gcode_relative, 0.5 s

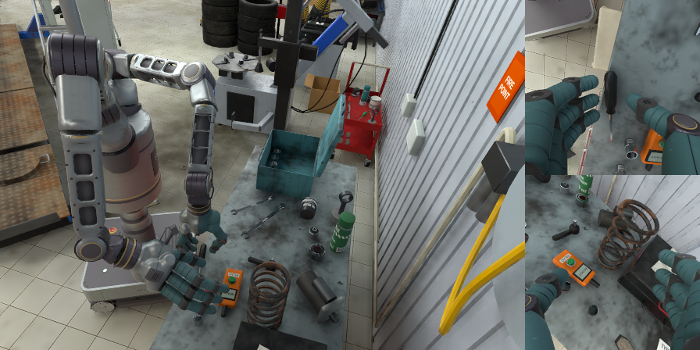R 372 -769 1056, 81 -7 -59, 20 -91 37, 164, tips 0 -98 232, 37 94 235, 0 94 235, -37 95 235. L 367 -514 876, 0 0 -100, 98 -21 0, 50, tips 0 41 232, 37 -37 234, 0 -37 234, -37 -38 234. Camera 374 -1330 1961, 19 74 -65, 98 -19 7

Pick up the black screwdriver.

T1 G91 G1 X-0.2 Y0.0 Z0.0 A0.0 B0.0 C0.0 S164.7
T2 G91 G1 X-2.1 Y0.4 Z-4.5 A0.0 B0.0 C0.0 S39.6
T2 M100 (thumb) 0.0 -5.3 0.6
T2 M100 (index) 0.0 4.9 -0.3
T2 M100 (middle) 0.0 4.9 -0.3
T2 M100 (ring) 0.0 5.0 0.0
